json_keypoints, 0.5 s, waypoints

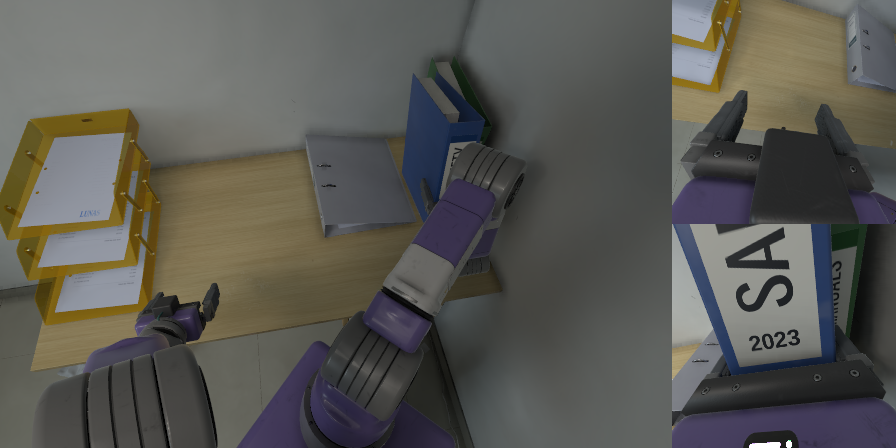R 127 -694 201, 67 -74 -4, -74 -67 0, 82. L 394 -102 268, 52 -56 -64, -71 -70 4, 94. Camera 10 -58 952, 30 -43 -85, -82 -58 0
{"right": {"points": [46.4, -604.7, 205.5, 164.6, -659.6, 201.2, 88.9, -727.9, 200.9]}, "left": {"points": [331.2, -34.7, 345.4, 353.1, -142.2, 270.5, 434.1, -62.2, 266.0]}}

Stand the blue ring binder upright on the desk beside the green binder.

{"right": {"points": [45.8, -638.5, 143.3, 163.5, -690.2, 143.4, 98.9, -755.5, 143.6]}, "left": {"points": [331.0, -33.4, 345.6, 352.9, -141.0, 270.9, 433.9, -60.9, 266.3]}}
